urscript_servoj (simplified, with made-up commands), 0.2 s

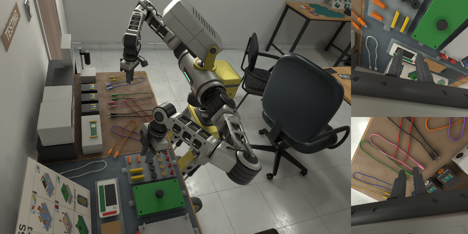R joints 127 48 -114 125 -67 81 -72, 339 -168 195, 0 0 -100, 62 79 0, 16. L joints 118 77 -104 131 -89 91 -113, 362 301 189, 24 6 -97, -24 97 0, 26. Torso joints 366. Base. Camera 523 797 902, -32 -65 -69, -94 30 15
right: servoj([2.2204, 0.8335, -1.9820, 2.1767, -1.1688, 1.4172, -1.2537])
right: rq_move(219)
left: servoj([2.0666, 1.3413, -1.8148, 2.2815, -1.5612, 1.5838, -1.9703])
left: rq_move(194)
set_torso([0.366])
set_base([0.000, 0.000, 0.0000])

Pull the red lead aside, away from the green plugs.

right: servoj([2.1867, 0.8701, -2.0765, 2.2640, -1.2770, 1.3264, -0.9909])
left: servoj([2.0655, 1.3644, -1.8182, 2.3271, -1.5809, 1.5818, -1.9364])
set_base([0.000, 0.000, 0.0001])
